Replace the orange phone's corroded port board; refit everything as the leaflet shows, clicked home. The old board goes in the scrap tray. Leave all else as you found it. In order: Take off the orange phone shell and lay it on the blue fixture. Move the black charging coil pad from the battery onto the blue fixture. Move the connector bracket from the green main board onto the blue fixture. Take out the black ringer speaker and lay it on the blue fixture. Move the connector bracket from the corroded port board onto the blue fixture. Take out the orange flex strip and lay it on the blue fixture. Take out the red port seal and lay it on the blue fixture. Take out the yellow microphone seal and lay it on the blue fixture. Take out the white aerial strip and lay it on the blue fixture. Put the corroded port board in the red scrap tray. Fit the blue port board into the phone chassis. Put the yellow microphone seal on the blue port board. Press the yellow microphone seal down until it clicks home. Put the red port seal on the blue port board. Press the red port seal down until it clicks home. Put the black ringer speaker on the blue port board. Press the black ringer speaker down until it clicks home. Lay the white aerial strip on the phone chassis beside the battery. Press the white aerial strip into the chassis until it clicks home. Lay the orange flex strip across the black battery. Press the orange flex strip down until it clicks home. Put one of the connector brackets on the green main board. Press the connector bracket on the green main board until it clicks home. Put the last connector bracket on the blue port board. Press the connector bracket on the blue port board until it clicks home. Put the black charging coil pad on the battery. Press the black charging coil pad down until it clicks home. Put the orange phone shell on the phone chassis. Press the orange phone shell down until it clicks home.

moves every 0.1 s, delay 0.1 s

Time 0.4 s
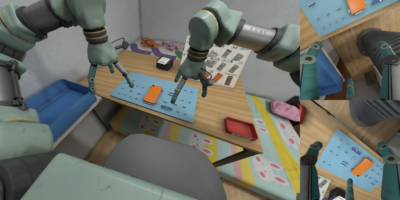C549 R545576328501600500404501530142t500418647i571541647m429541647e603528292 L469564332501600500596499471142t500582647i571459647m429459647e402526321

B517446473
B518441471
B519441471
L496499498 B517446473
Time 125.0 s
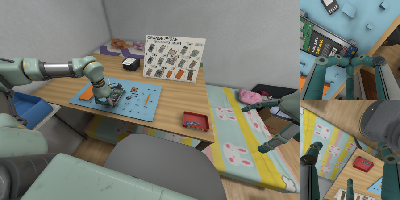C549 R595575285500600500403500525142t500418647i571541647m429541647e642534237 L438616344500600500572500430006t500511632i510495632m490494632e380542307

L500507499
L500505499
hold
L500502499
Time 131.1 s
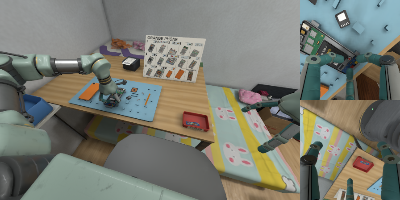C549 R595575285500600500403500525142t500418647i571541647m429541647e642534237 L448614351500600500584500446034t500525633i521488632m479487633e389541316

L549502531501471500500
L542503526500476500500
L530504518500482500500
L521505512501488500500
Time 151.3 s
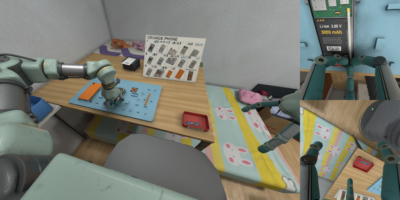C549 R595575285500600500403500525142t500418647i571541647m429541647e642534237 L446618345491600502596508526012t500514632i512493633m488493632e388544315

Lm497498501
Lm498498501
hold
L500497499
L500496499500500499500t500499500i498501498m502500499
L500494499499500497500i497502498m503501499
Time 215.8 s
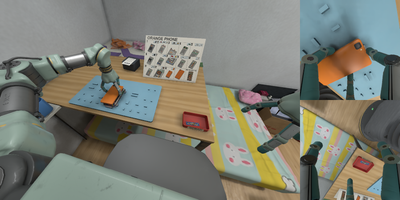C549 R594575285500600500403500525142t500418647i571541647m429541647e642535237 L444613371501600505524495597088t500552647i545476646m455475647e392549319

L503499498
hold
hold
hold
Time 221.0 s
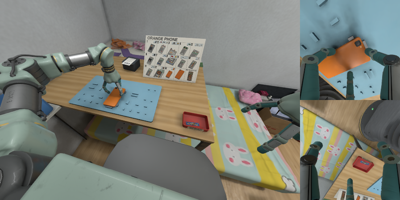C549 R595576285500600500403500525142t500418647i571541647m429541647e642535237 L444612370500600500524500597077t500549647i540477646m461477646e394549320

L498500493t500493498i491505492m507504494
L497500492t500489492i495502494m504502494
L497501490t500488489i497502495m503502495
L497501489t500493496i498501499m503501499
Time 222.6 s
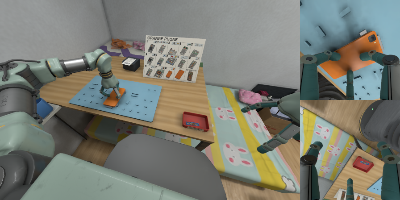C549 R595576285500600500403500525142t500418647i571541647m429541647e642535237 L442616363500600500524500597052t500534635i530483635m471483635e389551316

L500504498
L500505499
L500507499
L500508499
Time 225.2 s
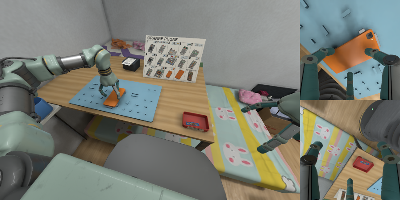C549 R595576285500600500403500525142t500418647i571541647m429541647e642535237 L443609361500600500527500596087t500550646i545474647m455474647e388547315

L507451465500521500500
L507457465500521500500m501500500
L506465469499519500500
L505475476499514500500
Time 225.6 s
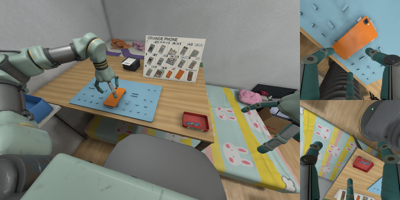C549 R595575285500600500403500525142t500418647i571541647m429541647e642535237 L445595352500600501546499589087t500552646i545474647m455474646e386540312

L503483482499511500500
L502490489
L501494493
hold
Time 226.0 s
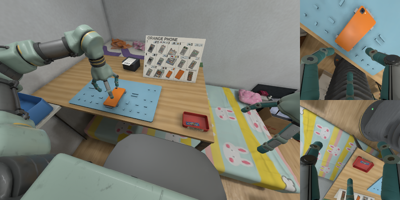C549 R595576285500600500403500525142t500418647i571541647m429541647e642535237 L446590347500600500556500583087t500552646i545474647m455474646e385538312

hold
hold
hold
hold
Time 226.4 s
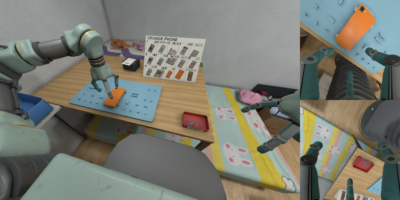C549 R595576285500600500403500525142t500418647i571541647m429541647e642535237 L446590346500600500556500583087t500552646i545474647m455474646e385538311

hold
hold
hold
hold
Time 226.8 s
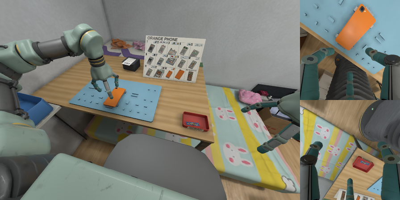C549 R595576285500600500403500525142t500418647i571541647m429541647e642535237 L446590347500600500556500583087t500552646i545474647m455474646e385538312

done
